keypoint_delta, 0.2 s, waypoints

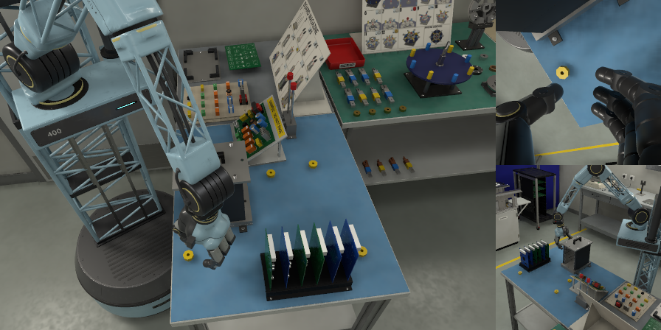R -151 827 461, -18 98 9, 89 20 -40, 44, tips 0 -34 176, 30 32 178, 0 33 178, -30 33 178. Base. Camera 928, -3 75 66, 100 4 0

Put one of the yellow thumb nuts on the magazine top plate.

R498509502505502496497499500t500500500i500500500m500499500r500501500 B500500500
